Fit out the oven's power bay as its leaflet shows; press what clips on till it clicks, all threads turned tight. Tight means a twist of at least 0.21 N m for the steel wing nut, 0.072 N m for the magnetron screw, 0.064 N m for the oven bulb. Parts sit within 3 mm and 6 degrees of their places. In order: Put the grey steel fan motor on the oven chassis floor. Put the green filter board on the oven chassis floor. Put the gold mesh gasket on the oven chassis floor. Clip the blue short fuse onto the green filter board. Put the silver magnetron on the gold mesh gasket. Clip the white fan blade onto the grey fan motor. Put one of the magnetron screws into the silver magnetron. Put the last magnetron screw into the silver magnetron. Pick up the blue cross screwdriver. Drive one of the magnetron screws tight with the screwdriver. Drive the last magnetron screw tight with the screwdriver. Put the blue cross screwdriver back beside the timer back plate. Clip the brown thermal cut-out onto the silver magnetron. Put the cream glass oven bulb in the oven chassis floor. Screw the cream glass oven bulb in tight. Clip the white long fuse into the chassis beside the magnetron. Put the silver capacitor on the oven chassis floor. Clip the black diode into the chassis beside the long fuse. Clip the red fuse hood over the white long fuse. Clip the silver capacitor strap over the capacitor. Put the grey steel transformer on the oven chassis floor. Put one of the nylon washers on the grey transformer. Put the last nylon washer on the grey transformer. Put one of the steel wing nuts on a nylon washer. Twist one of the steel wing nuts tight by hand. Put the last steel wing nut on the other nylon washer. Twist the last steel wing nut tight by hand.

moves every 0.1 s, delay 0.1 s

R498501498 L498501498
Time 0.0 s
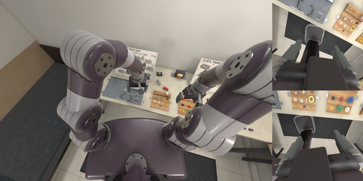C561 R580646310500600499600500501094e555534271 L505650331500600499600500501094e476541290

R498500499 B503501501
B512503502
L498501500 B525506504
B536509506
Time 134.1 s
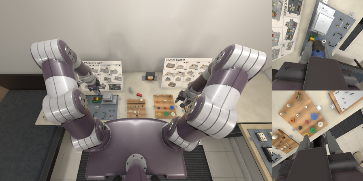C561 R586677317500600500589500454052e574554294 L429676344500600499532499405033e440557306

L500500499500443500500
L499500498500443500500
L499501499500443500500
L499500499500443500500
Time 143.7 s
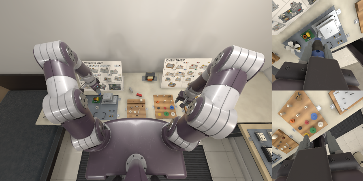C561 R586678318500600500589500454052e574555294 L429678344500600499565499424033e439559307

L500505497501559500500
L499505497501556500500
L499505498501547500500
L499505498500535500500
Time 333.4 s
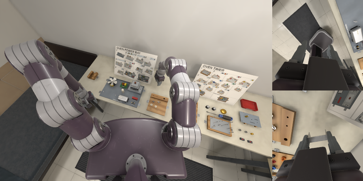C561 R555701384500600501480499598054e550592332 L420679319500600500588500547062e427555303

R463481470499509500500
R458495466499510500500
R456503464499509500500
R456507465499509500500
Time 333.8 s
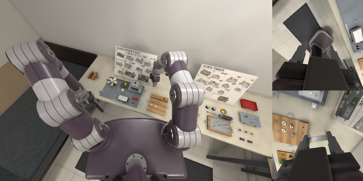C561 R542694374500600501491499600054e543583327 L421680319500600500588500547062e427555303

R455508467499508500500
R454509468499508501500
R453509470499509501500
R452510472500509500500
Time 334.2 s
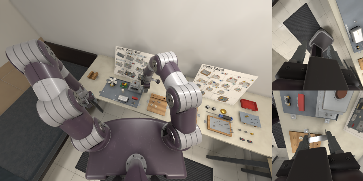C561 R523697360501600500503500600054e531581323 L421680319500600500588500547062e427555303

R450510475500508500500
R448511479499508501500
R447511484499509501500
R446512490500509501500
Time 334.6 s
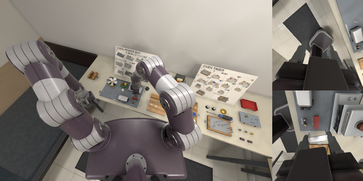C561 R502701351501600500516500599054e516584318 L421680319500600500588500547062e427555303

R447513496500508501500
R451514502500508501500
R457514505500508501500
R471515504
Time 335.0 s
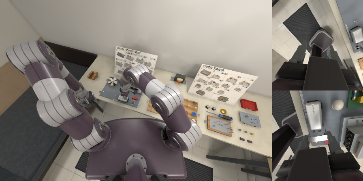C561 R481706349501600499529500596054e504593315 L421680319500600500588500547062e428555303

R485515502
R493510500
R497504499
hold
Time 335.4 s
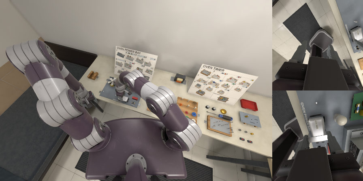C561 R473711351500600499532501595054e500602315 L421680319500600500588500547062e428555303

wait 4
L498501498
hold
hold
hold
R500502499
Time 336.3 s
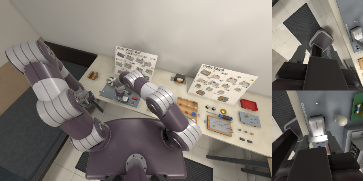C561 R473711351500600499532501595054e500602315 L421680319500600500588500547062e427555303

R501504500
R501505500
R500506499
R499506499
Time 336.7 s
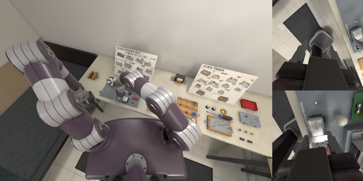C561 R473713351500600499532501595054e500603316 L421680319500600500588500547062e427555303

R499506499
R499506499
R499506499
R499506499
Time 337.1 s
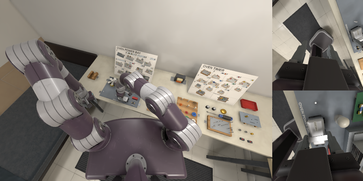C561 R473715351500600499532501595054e500605316 L421680319500600500588500547062e427555303

R499506499
R499505499
R499505498
R499506498
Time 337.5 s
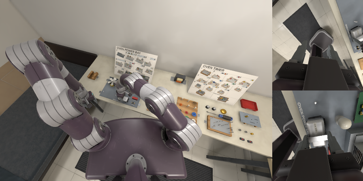C561 R473718351500600499532501595054e500607316 L421680319500600500588500547062e427555303

R499506499
R500506499
R500506499
R499505498
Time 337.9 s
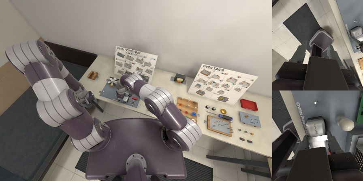C561 R473720351500600499532501595054e500609316 L421680319500600500588500547062e427555303

R499501498
hold
hold
hold
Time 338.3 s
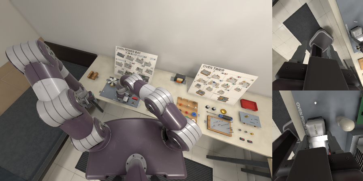C561 R473720351500600499532501595054e500610316 L421680319500600500588500547062e427555303

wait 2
R500502499
R500503498
R499505498
R499506498
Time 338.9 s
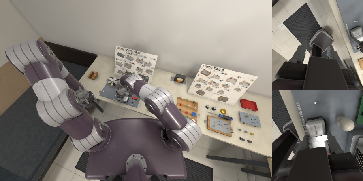C561 R473720351500600500532500595054e500610316 L421680319500600500588500547062e427555303

R500507498
R500508498
hold
R500508498
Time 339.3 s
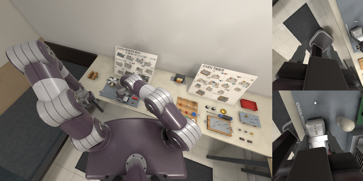C561 R473721352500600500532500595054e499610317 L421680319500600500588500547062e427555304

hold
hold
R500505498499501500513
R500502498
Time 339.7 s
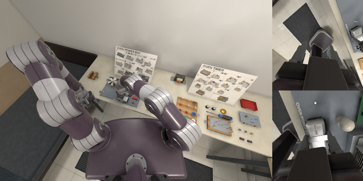C561 R473721352500600500532500595054e499610317 L421680320500600500588500547062e427555304

hold
R499497499500500500500
R499488498
R501480497
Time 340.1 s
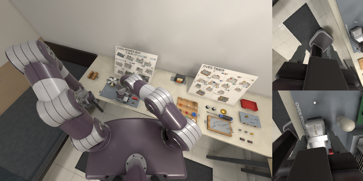C561 R473720351500600499533501594067e500610316 L421679319500600500588500547062e427555303

R511479494
R524481490
R538485485
R547489481500500499527 L499501498
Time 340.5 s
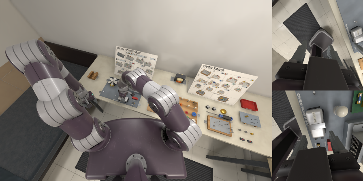C561 R483710347500600500533500594067e505595316 L421680319500600500588500547062e428555303

R552491482
R554492486500501499500
R554493490
R554493494
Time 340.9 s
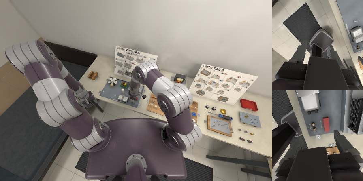C561 R503707342499600500534500594094e514587316 L421679319500600500588500547062e427555303

R555492498
R556492502
R555493505
R554493508
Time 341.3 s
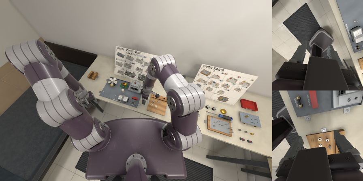C561 R527703342499600500534501594094e529581319 L421680319500600500588500547062e427555303

R554493511
R554493513501501499500
R553493516
R552493518
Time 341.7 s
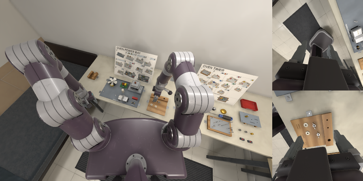C561 R550700347499600500534500594094e547578321 L421680319500600500588500547062e427555303

R552494520
R551494521
R547494520
R542494519
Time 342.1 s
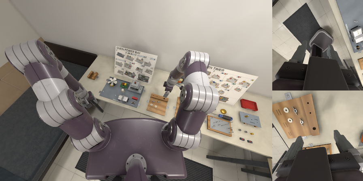C561 R572697356499600500534500594094e562578322 L420679319500600500588500547062e427555303

R533496515
R523497510500501499500
R512498505
hold
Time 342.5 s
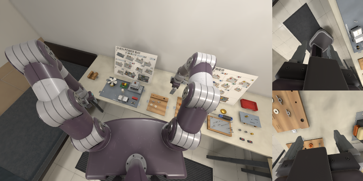C561 R585695362499600500535501594094e570581322 L420679319500600500588500547062e426555303

hold
hold
hold
B501499500
B506495500
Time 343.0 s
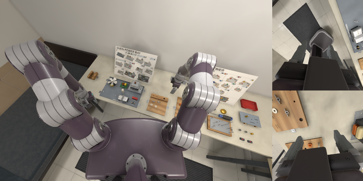C561 R586695362500600500535500594094e571581322 L420680319500600500588500547062e427555303

B516486501
B527476502
R502503503500500500500 B535469502
B541464502
